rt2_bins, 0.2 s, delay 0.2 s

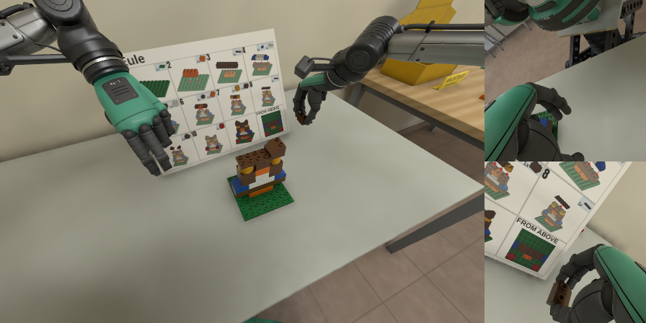R 662 -93 98, 1 0 -100, 93 37 1, 25, tips 15 26 124, 24 66 125, 6 66 125, -10 40 59, -21 40 53. L 421 219 153, 0 -1 -100, 64 77 -1, 54, tips 15 -12 124, 24 -81 125, 6 -81 125, -10 -40 66, -21 -39 60. Base. Head 8 30. Camera 221 12 383, 66 12 -74, 13 -99 -4

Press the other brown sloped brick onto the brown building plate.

0 100 148 146 128 128 133 226 128 128 128 128 128 128 128 128 128 128 129 126 128 128 128 128 128 128 128 128 128 113 128 128 128 128 128 128 128 128 128 128 128 128 128 128 128 128 128 128 128 128
